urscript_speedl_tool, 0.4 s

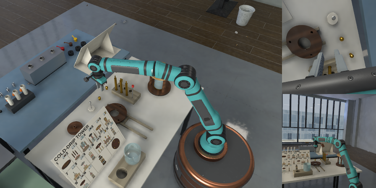R -259 1147 1055, 0 100 1, -74 0 67, 28. Base. Camera 1340, 2 75 66, 100 -2 0

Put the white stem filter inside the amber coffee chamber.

speedl(in_tool([0.158, 0.069, 0.098, 0.00, 0.00, 0.00]), a=5)
rq_move(191)
set_base([0.000, 0.000, 0.000])
